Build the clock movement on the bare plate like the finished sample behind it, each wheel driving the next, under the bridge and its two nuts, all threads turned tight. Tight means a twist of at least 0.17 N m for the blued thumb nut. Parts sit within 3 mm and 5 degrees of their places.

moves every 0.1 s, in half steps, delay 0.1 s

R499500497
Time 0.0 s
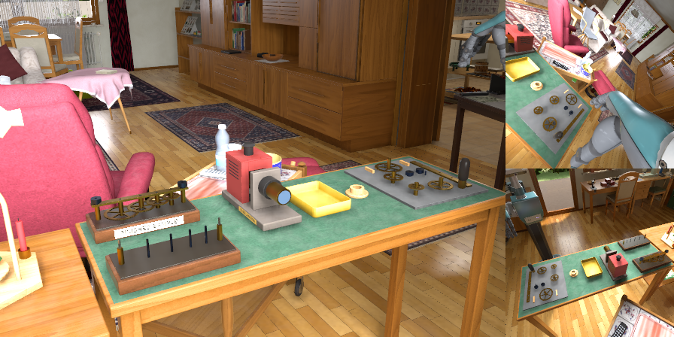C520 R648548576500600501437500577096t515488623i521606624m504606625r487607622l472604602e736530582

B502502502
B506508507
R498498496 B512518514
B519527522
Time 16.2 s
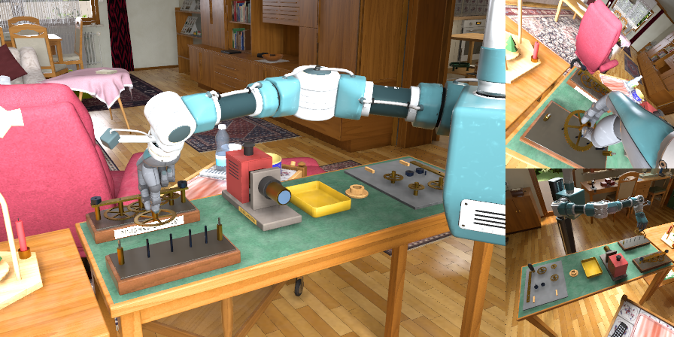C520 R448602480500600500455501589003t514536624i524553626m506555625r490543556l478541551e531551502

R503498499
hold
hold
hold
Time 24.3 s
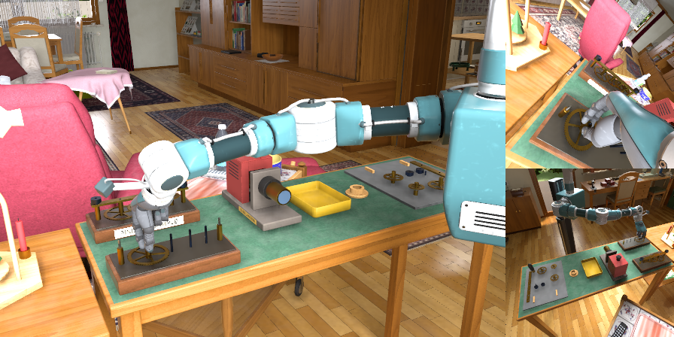C520 R444622478500600500454500589003t514536625i524553625m506555625r490543556l478541551e530566495

Rt501506498
Rt500502499i500499500m500499500
Rt500499500i500501500m500501500
Rt500499500i500502500
Rt500499500i500503500m500503500
Rt500498500i500503500m500503500
Rt500496500i500506500m500506500r500500501l500500501
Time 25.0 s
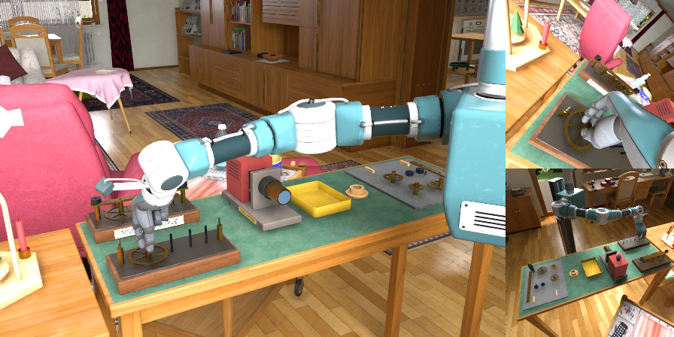C520 R444622478500600500454500589008t514534625i524556625m506557625r490543556l478541551e530566495

Rt501494500i500507500m500506500r500498504
Rt501497500i500506500r500499503l501498505
Rr500498506l500499503
Rt500501500r500499505l501497504
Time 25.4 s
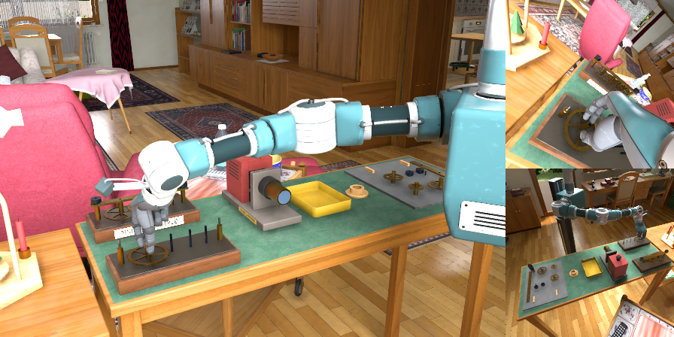C520 R444622478500600500454500589019t515529625i524563625m506563625r490541560l479540555e530566495

Rr500500504l501498503
Rr500500502l501499503
Rr500500502
hold
Rr500500502l500500501
R503494499t500495500i500505500m500505500
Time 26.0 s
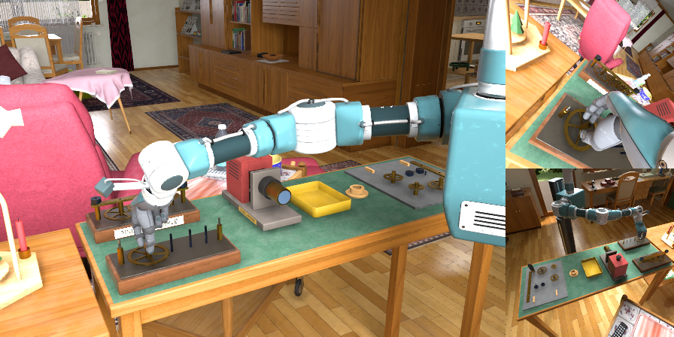C520 R444622478500600500454500589019t515530625i524563625m506564625r490540565l479539558e530566495

R503482499t500491500i500509500m500509500l500501501
R503458499
R503430499
R505408503
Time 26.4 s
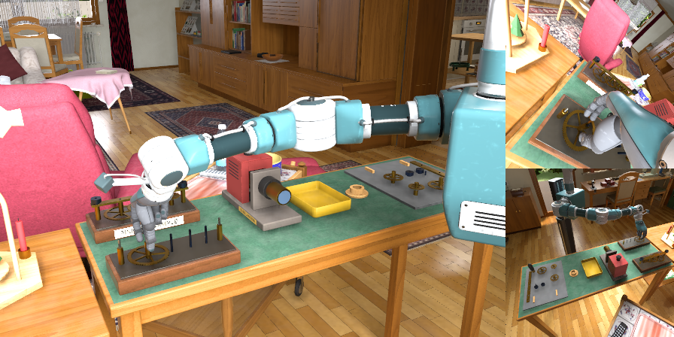C520 R444618478500600500454500589034t515522625i524571625m506571625r490540566l479539559e529564496

R510394506
R522394518500498500500e506440532
R539402531500496500500
R559420549500494500500e527448590
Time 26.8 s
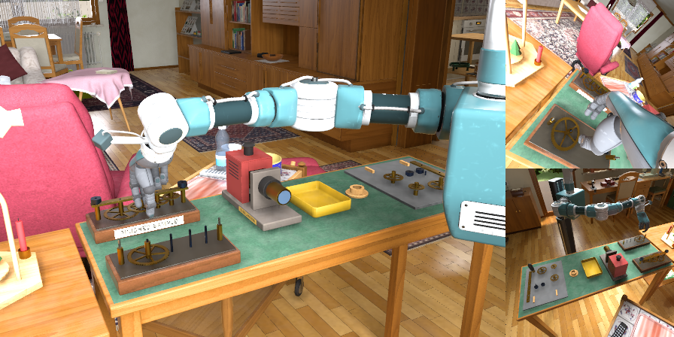C520 R447596480500600500453500589037t515521625i524572625m506572625r490540566l479539560e531551504

R576446564498492499500e540456610
R585470572499492497500e554472618
R591488573499492497500e560488615
R592498571501490498500
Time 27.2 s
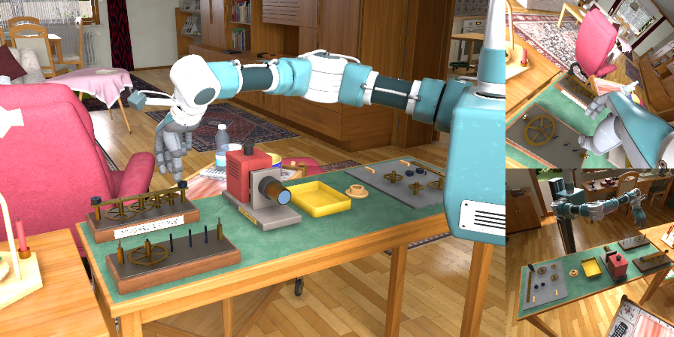C520 R462586493500600500449500586037t515521625i524572625m506573625r490540566l479539560e541545527

R592500571501490498500
R592502571499492497500
R592502571498492499500e583506587
R593502570498490499500e594504584
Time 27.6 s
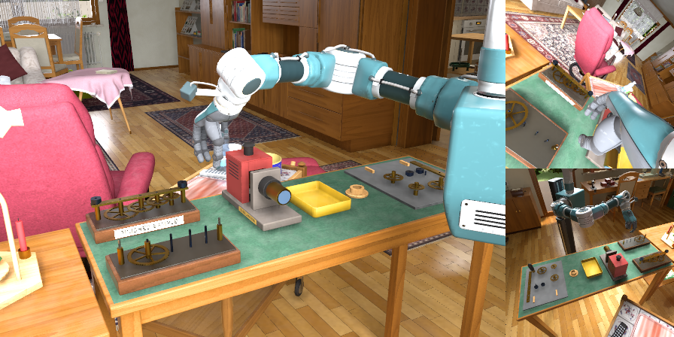C520 R478586506500600500444499583037t515521625i524572625m506573625r490540566l479539560e553545542

R593500567501490498500
R594500565501492498500
R593500562501492498500
R596500562498490499500
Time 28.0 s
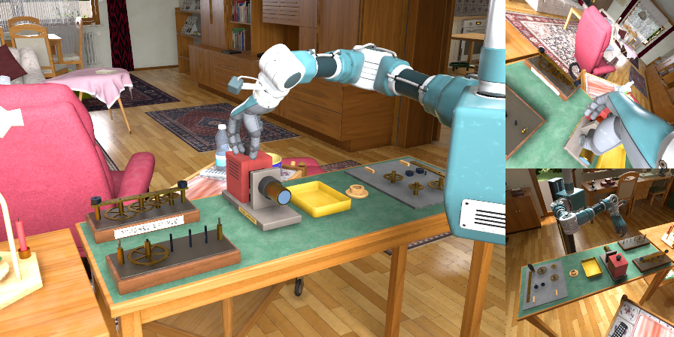C520 R499586522499600500439499579037t515521625i524572625m506573625r490540566l479539560e578547560

R595498559498490499500
R595498559501492498500e625512537
R596500557501492498500e628512525
R598500554501492498500e638514517
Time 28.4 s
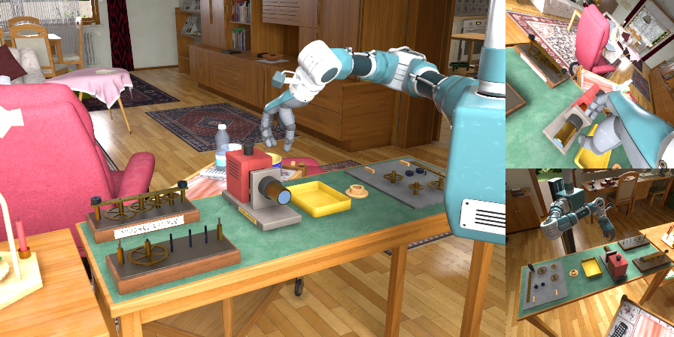C520 R516586533500600500434500575037t515521625i524572625m506573625r490540566l479539560e596550567

R599500552500490500500e641526505
R598498551500490500500
R600498551500492500500
R602498549500492500500
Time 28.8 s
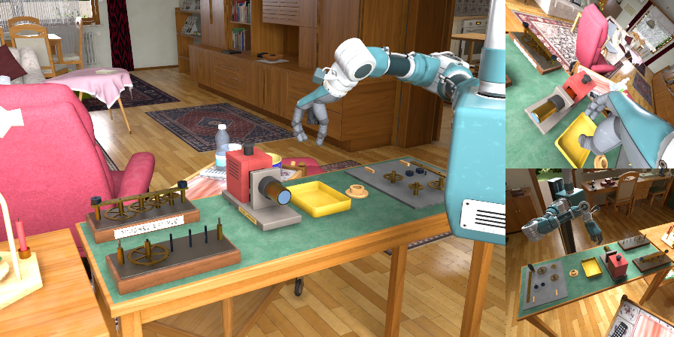C520 R538586546500600500429500570037t515521625i524572625m506573625r490540566l479539560e632555567

R601498546500492500500
R602500544500490500500
R603498543500490500500
R606498542500492500500e623532416
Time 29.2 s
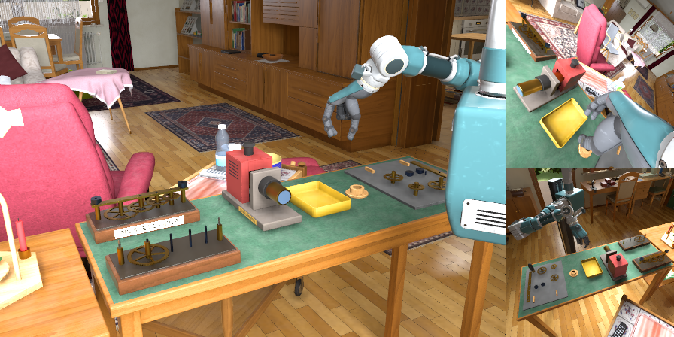C520 R559586556499600500424500565037t515521625i524572625m506573625r490540566l479539560e660560556

R604498541501492498500
R605500539500490500500
R605498539500490500500
R607498536500492500500e566534409
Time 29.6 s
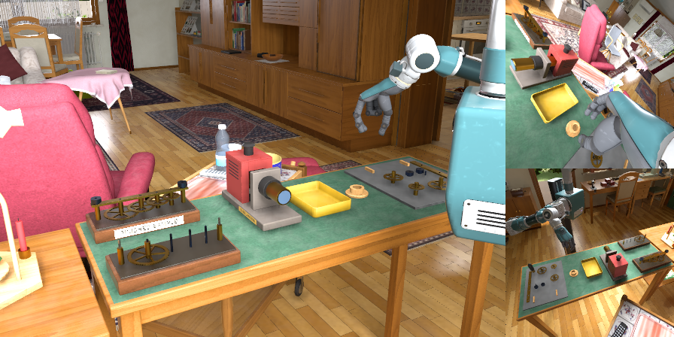C520 R581586564499600500420500560037t515521625i524572625m506573625r490540566l479539560e680566537

R607498536501492498500e552538417
R607500536501490498500e540538424
R607500536501490498500e527542437
R607504533500492500500e518540445
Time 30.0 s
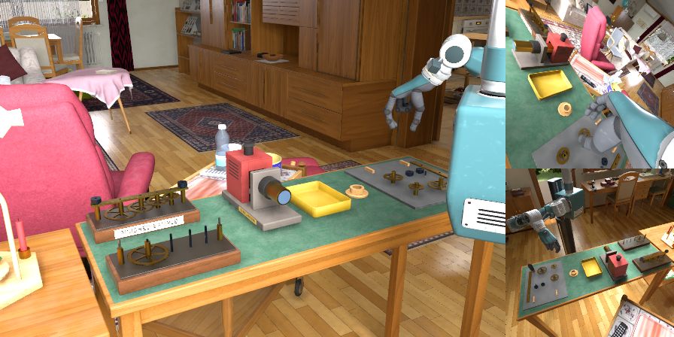C520 R603586572499600500417500555037t515521625i524572625m506573625r490540566l479539560e689574521

R607512533500492500500e517532447
R600530532501492498500e515524448
R589554527501492498500e510528454
R567578521501494498500e503536457
